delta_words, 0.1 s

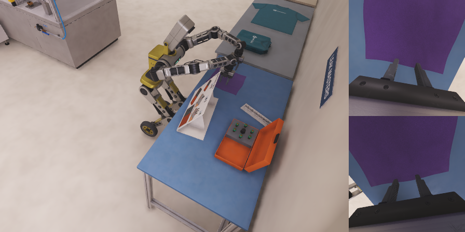R 462 1162 1300, -5 100 -7, 86 0 -51, 44. L 573 1162 1487, -5 99 -10, -86 0 51, 44. Base. Camera 1218, 4 78 62, 100 -6 0

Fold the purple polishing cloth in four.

R left 1 down 5 tipaway 0 L down 5 B500500500
